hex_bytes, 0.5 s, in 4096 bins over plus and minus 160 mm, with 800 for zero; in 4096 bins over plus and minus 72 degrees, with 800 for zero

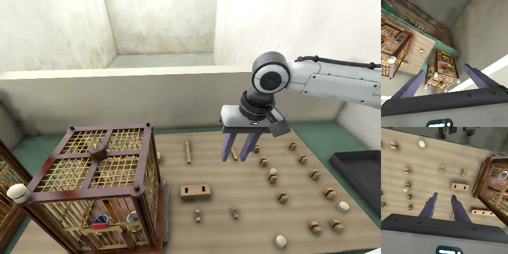R 124 374 358, -9 99 13, -99 -8 -9, 45. L -461 159 -3, -36 87 35, -70 0 -71, 128. Base. Head -25 37. Camera 588, 0 60 80, 100 0 0

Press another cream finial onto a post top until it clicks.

69B2DCAD985385C997A6F800800800800800800000800800800800800
